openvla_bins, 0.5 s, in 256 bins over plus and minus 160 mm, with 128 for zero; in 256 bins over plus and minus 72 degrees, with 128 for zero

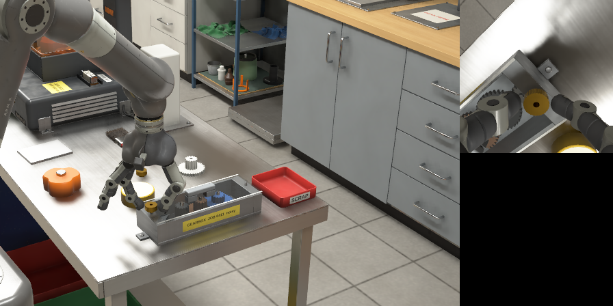R -171 105 1660, -3 90 44, -98 -11 16, 31, tips 0 -28 176, 30 99 174, 0 26 178, -30 100 174. Camera 919, 2 -90 -44

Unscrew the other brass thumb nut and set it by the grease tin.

128 128 128 126 215 171 54 128 127 128 128 140 120 128 128 128 128 138 120
